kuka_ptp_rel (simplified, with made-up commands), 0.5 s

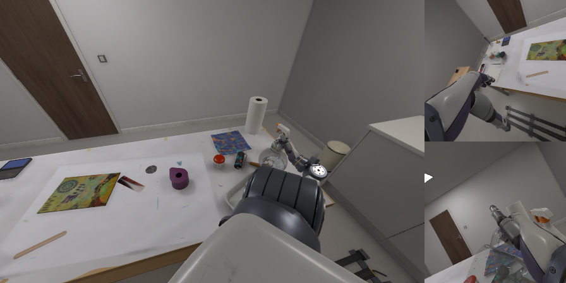R joints -11 11 102 92 104 -76 -14, 162 -665 1123, 97 18 -15, 23 -87 44, 0, tips 64 96 80, 23 42 58, 5 45 55, -12 47 60, -30 53 81. L joints 81 64 -49 104 71 -92 33, 558 349 1322, 0 0 -100, -100 0 0, 96, tips 15 12 123, 21 -106 124, 4 -106 125, -13 -107 122, -28 -104 102. Torso joints 857. Base. Head -56 40. Camera 98 -72 1579, 43 -64 -64, -83 -56 0

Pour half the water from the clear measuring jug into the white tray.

R: PTP_REL {A1 1.00, A2 -0.51, A3 0.65, A4 0.44, A5 1.49, A6 -1.24, A7 -5.39}
